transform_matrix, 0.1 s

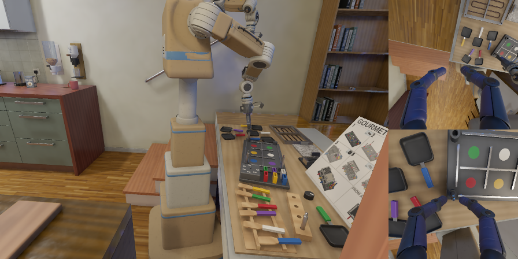R 347 -86 114, 16 -12 -98, -43 -90 3, 23, tips 0 -20 146, 0 19 147. L 453 283 501, 0 0 -100, 0 -100 0, 28, tips 0 23 146, 0 -22 146. Base. Camera -174 -1106 515, 18 92 -35, 98 -19 3
right matrix: 0.886 -0.435 0.160 0.347 -0.421 -0.900 -0.115 -0.086 0.195 0.035 -0.980 0.114; gripper: 0.023; thumb: 0.000 -0.020 0.146; index: 0.000 0.019 0.147
left matrix: 1.000 0.000 -0.002 0.453 0.000 -1.000 0.000 0.283 -0.002 0.000 -1.000 0.501; gripper: 0.028; thumb: 0.000 0.023 0.146; index: 0.000 -0.022 0.146
base: 0.000 0.000 0.000

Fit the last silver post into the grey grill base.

right matrix: 0.882 -0.443 0.159 0.346 -0.429 -0.896 -0.117 -0.096 0.194 0.035 -0.980 0.136; index: 0.000 0.019 0.146
left matrix: 1.000 0.000 -0.003 0.453 0.000 -1.000 0.001 0.283 -0.003 -0.001 -1.000 0.500; gripper: 0.029; index: 0.000 -0.023 0.147
